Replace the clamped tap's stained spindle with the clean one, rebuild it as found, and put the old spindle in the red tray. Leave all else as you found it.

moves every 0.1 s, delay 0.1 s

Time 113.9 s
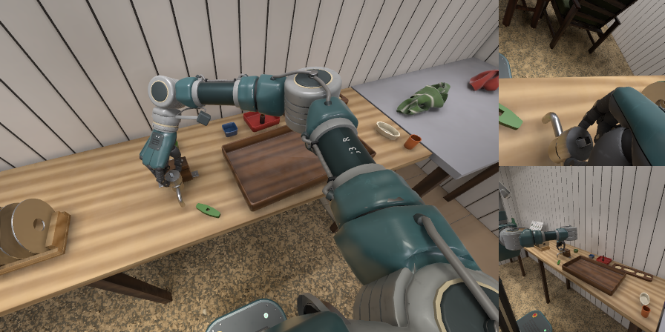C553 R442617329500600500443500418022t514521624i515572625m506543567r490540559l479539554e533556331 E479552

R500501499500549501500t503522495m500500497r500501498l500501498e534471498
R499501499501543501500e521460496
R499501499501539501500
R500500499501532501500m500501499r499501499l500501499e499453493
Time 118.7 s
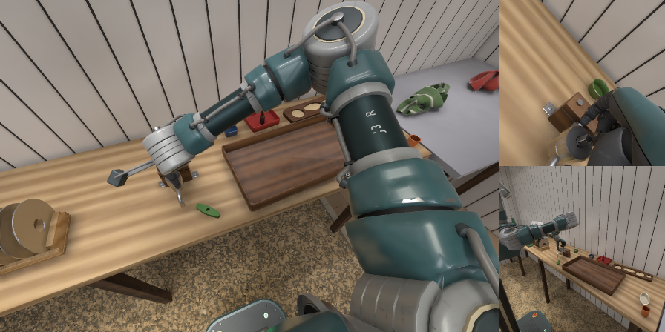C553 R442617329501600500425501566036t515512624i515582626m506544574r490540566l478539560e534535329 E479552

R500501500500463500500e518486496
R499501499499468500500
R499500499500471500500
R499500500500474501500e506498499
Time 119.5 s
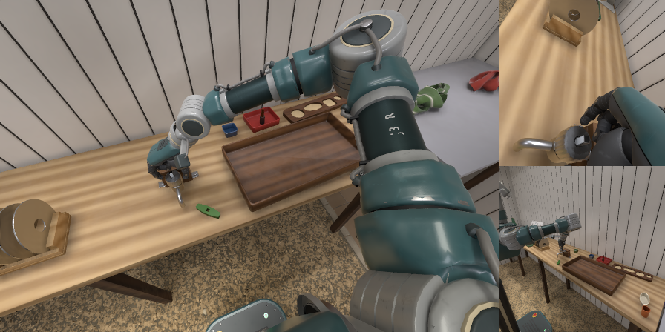C553 R442617329500600500401500487036t515512624i515582626m506544574r490540566l478539560e542541330 E479552

R500501498500464500500
R500501498500459500500
R500501498501452500500e472521502
R499501498501447500500
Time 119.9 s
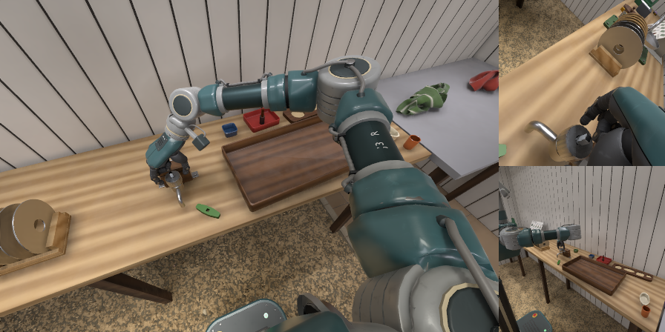C553 R442617329500600500432500427036t515512624i515582626m506544574r490540566l478539560e536555331 E479552

R499501499500444500500e451507497
R499501499500444499500
R499501499501444499500
R500502499501444499500e445494487
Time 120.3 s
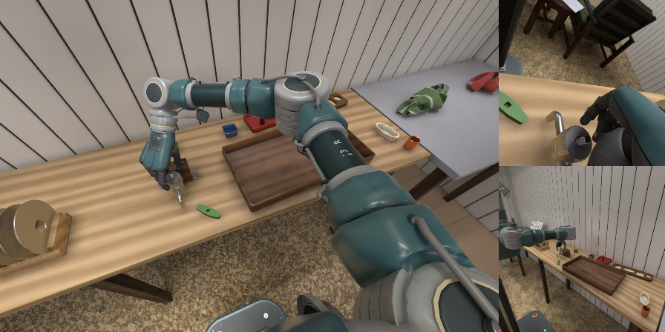C553 R442618329499600499496499400036t515512624i515582626m506544574r490540566l478539560e515560329 E479552

R500501500501444499500
R500500500502448499500t500504500i500497500
R500499500502463499500t500505500i500495500
R500500500502480499500t500505500i500495500
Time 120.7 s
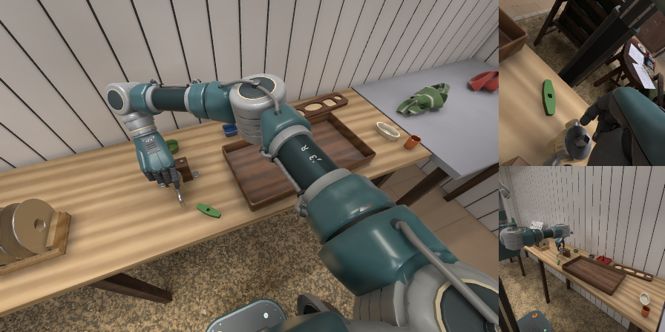C553 R442617329499600499562500421032t515514624i515579626m506544574r490540566l478539560e500558324 E479552

R501501500501492499500t500504500i500495500e493491497
Rt500504500i500495500
Ri500494500
R499500499501500500500t500503500i500494500
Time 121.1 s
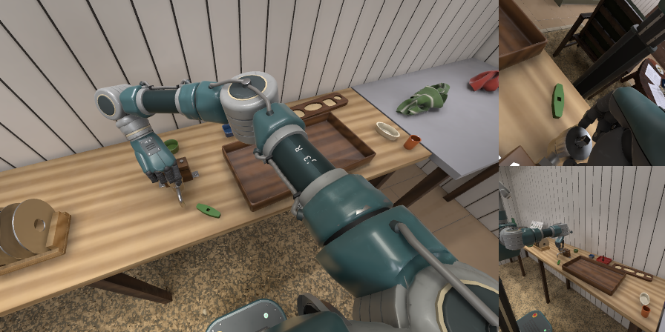C553 R442617329499600499567500426025t515518624i515574626m506544574r490540566l478539560e498557323 E479552

R500500499501501500500t500501500i500498499
R500501500501507500500t500509499i501489498m500500499r500500499l500501499
R500501500500517500500t501518496i502481495m500500497r500500497l501500497
R500501499500534500500t502522495i503477494l501501497
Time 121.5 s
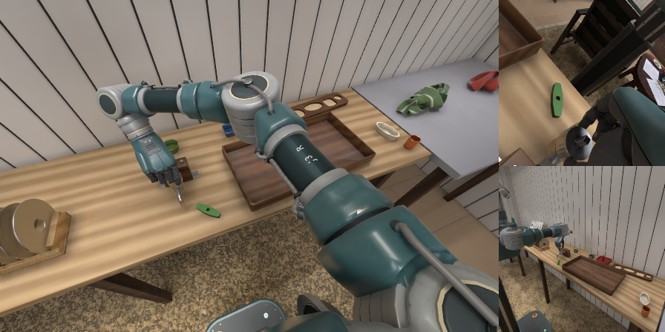C553 R442617330500600500559500419022t514521624i515572625m506544573r490540565l479539559e500557324 E479552

R500501499500548500500m500500497r500500497e533501513
R500501499500555501500t503522495i503476493m500500497r500500497l501500498
R500501499500553501500m500500497l500500498e549496513
R500501499500540501500m500500497r500500497l500500498
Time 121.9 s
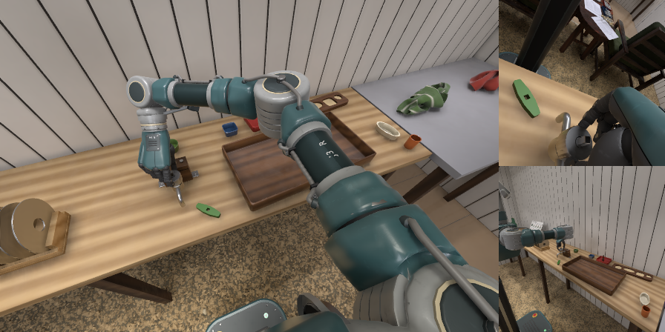C553 R442617329500600500489500401021t514521624i515572625m506544569r490540561l479539555e517559329 E479552

R499501499500526500500m500500497l500500498
R499501499500519500500m500500497r500501497l500501498
R500501499500518501500
R500501499500519501500m500500497l500501498e520492502
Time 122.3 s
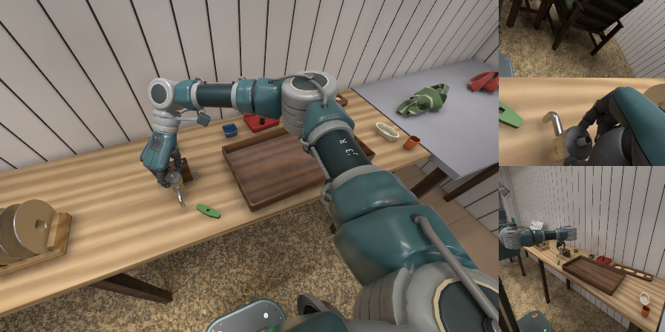C553 R442618329500600500457500410021t515521624i515572625m507544565r490541558l479540553e526559331 E479552

R500501499500522500500m500501498r500501499
R500501499500535500500
R500501499500546500500
R500500499500547501500m500501499r499501499l500501499
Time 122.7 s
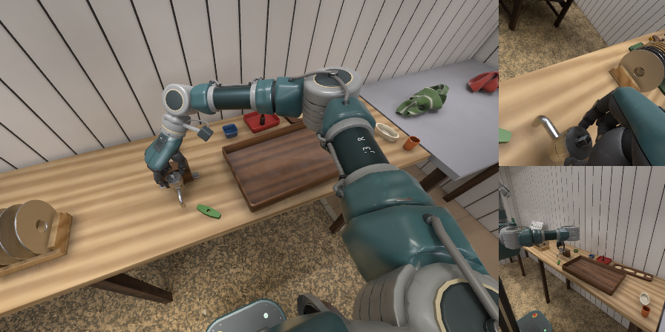C553 R442619329500600500420500440022t514521624i515572625m506545563r490541557l478541552e538557331 E479552

R499501499501542501500e516452496
R499501499501537501500
R499500499500531500500
R499500499500526500500
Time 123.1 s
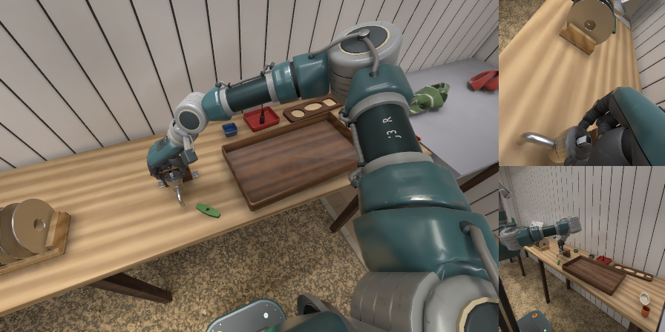C553 R442617329500600500400500490022t515521624i515572625m506545562r490542556l478542551e541537330 E479552

R499500499500524500500
R499500498500524500500e492475493
R500501498500526500500e506504501
R500501499500532501500e512527507
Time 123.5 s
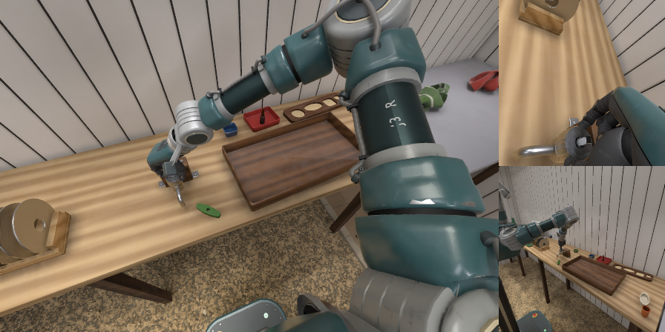C553 R442617329501600500403501525022t514521624i515572625m506545562r490542556l478542551e538530328 E479552

R499500499500538501500e505529507
R499500499500544501500
R499500499500550500500
R499500499500554500500e462503500
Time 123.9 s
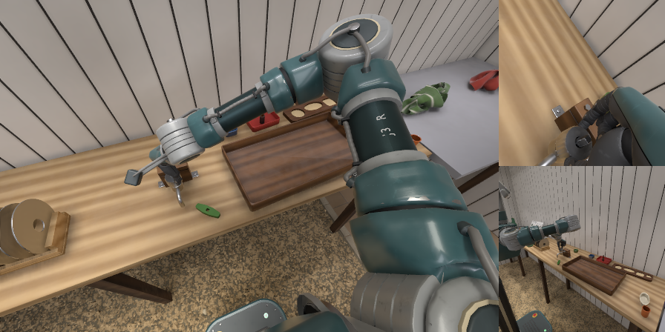C553 R442617329500600499436501577022t515521624i515572625m506545562r490542556l478542551e533540330 E479552

R499500499501556501500e455500497
R499500499501556500500
R499500499500556500500e452503491
R499500498500556500500t504522494r500501499e456501489
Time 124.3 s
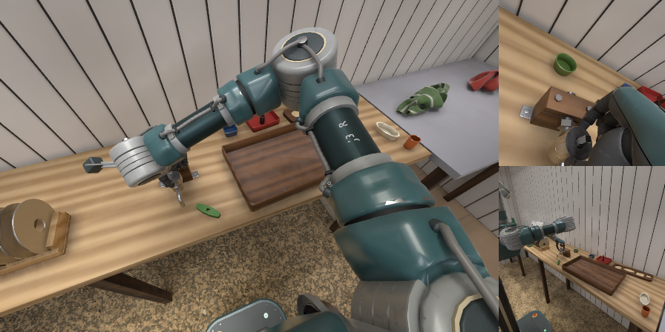C553 R442618329499600500521500598022t514521624i515572625m506545562r490542556l478542551e514544328 E479552

R500500498500557500500
R500500499499557500500e465505488
R500500499499556500500e469498487
R499500498500546500500t502512498i502488498
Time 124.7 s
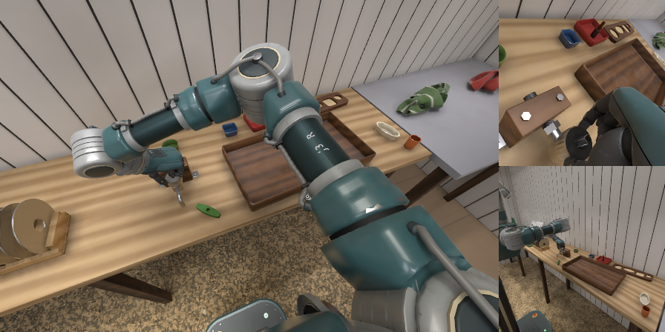C553 R442617330499600500580500560022t515521624i515572625m506545562r490543556l478542551e500547323 E479552

R499500498500529500500t499500500i501500500
R500500499499514500500t500499500i500501500e496506499
Rt500498500i499501500
R500501499500501500500t500498500i499501500
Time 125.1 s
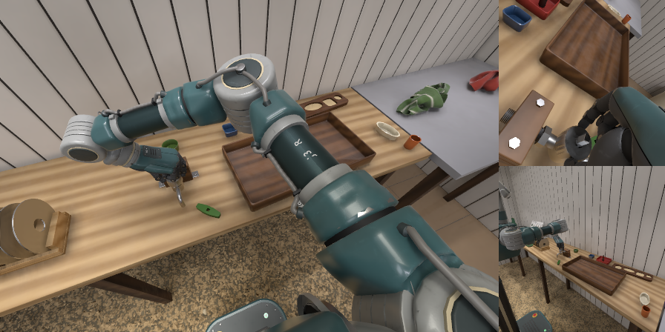C553 R442617329500600500594500535025t514519624i515574626m506545562r490543556l478542551e497550322 E479552

Rt500497500i500502500
Rt500493500i500508500m500499504r500499504l500499503
Ri500507500m500499506
Rm500500506r500498507l501498506
Rt501498500m500500506r500499504l501499503
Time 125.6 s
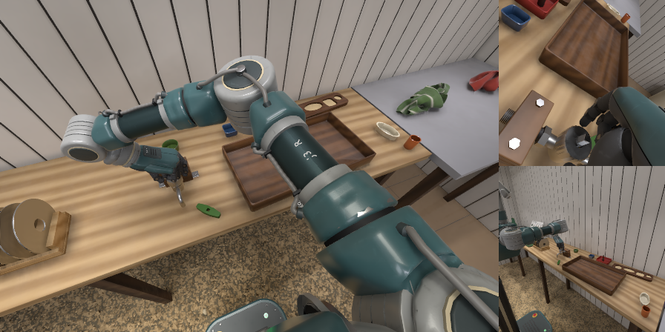C553 R442617330500600500594500535035t514513624i515581626m506544567r490542559l478541553e497550322 E479552

R500500499500499500500m500499505r500500504l500500503
R500500499500494500500m500499504r500500502l500500502
R499500499500485500500m500499503r500500502e503483500
R499501499500468500500r500500502e508473501
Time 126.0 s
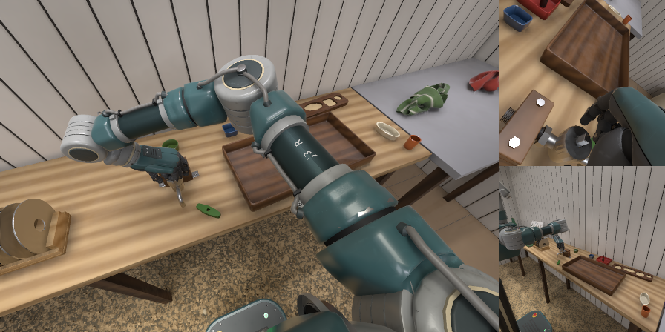C553 R442617329500600500591500541036t515512624i515582626m506544573r490541564l478540558e498548322 E479552

R499500498501453500500r500500502l501500501
R500500498501446500500
R500500499500445500500r500499501
R500501500500445499500l500499501
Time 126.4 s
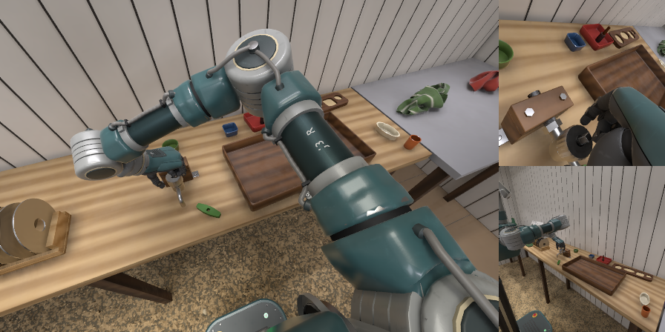C553 R442617329500600500545500589036t515512624i515582626m506543574r490541566l479540559e507540326 E479552

R500500499501445500500
R500500499501445500500e548486507
R500500499500444500500
R500501499500444499500e548490502
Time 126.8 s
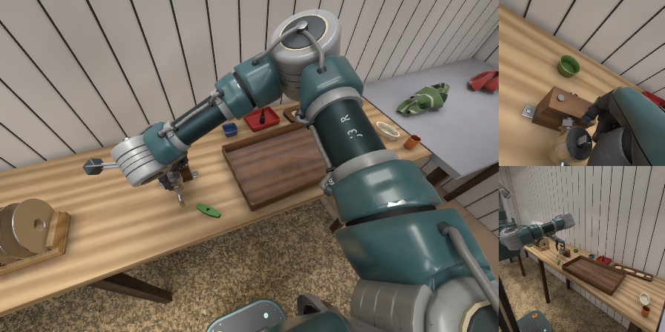C553 R442617329500600500466500594036t515512624i515582626m506543574r490540566l479539560e526536329 E479552

R500501499500446500500
R499501500500455500500e529487497
R499501500500464501500
R499501499500468500500
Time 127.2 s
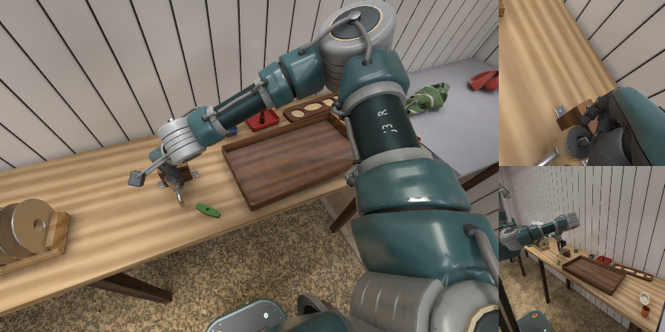C553 R442617329501600500412500548036t515512624i515582626m506543574r490540566l479539560e537533329 E479552

R500501499500470500500
R499500500500473500500
R499500500500475500500e511514503
R500501499500476500500
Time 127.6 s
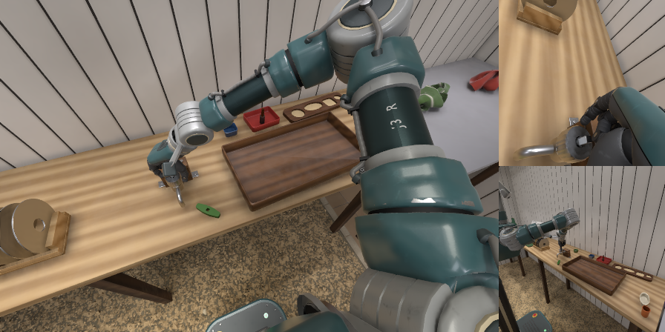C553 R442617329500600500400500508036t515512624i515582626m506543574r490540566l479539560e539533329 E479552

R501502498500475500500
R500502498500470500500
R500502498500464500500
R500501498500459500500e487530503
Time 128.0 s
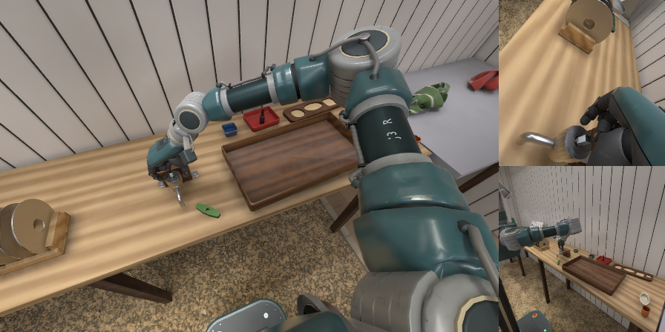C553 R442617329500600500405500469036t515512624i515582626m506543574r490540566l479539560e541549331 E479552

R499501498500452500500
R499501498501446500500e457514501
R499501499501444499500
R499500499501444499500e445500493
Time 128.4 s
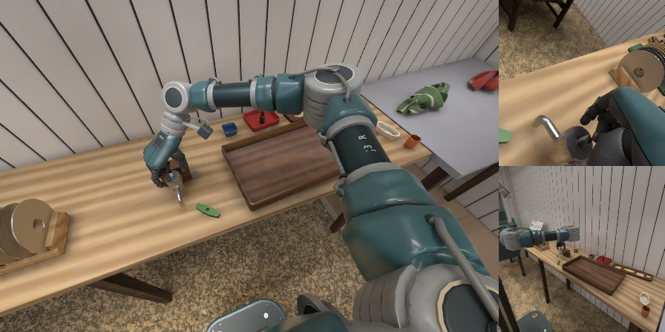C553 R442616329499600500449500414036t515512624i515582626m506543574r490540566l479539560e526557331 E479552

R500500499501444499500
R500501499501444499500
R500502500501444499500e448494485
R500501500501448499500t500503500i500497500
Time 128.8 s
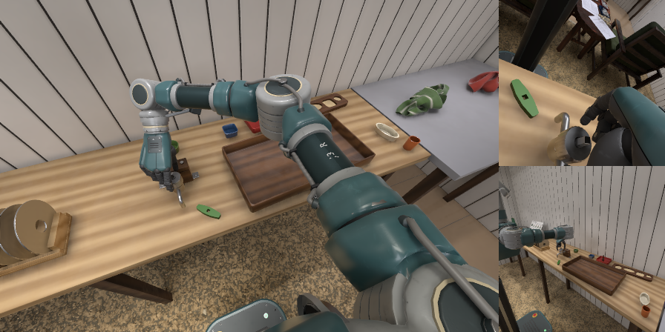C553 R442618329498600499527499404036t515512624i515582626m506543574r490540566l479539560e505560326 E479552

R500500500502463498500t500505500i500496500
R500500500502480499500i500495500
R500500500502492499500t500504500i500495500
Rt500504500i500494500
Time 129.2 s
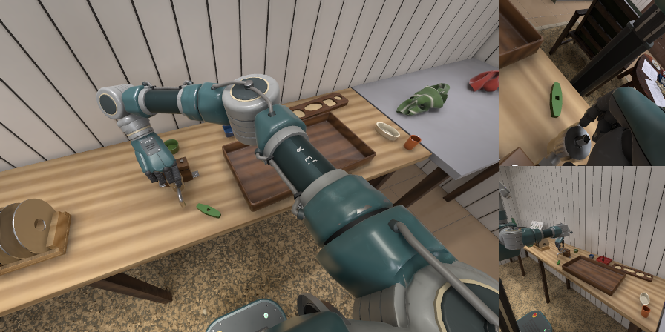C553 R442617329499600499567500426029t515516624i515577626m506543574r490540566l479539560e498558323 E479552

Rt500504500i500494500
Rt500504500i500494500
R500501499500500500500t500504500i501499500
R500501499500502500500t500505499i501492498r500500499
